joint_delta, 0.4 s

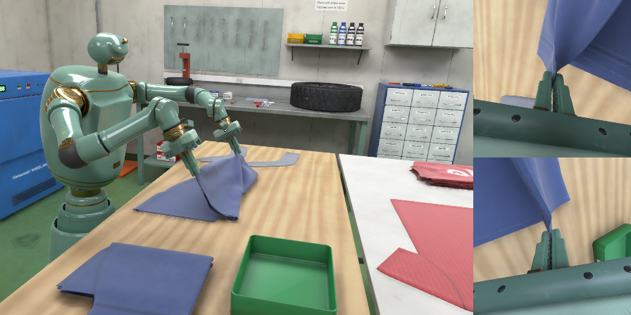R joints 68 50 -32 94 96 -113 -28, 629 -368 159, 47 7 -88, 88 -4 47, 3. L joints 104 21 -95 80 89 -85 1, 676 92 110, 50 0 -87, -87 -1 -50, 5. Torso joints 231. Base. Camera 951 -1411 525, -17 94 -28, 98 20 5

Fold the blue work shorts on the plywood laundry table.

R470530508549510513518497 L500509494531490494526495 B500500500
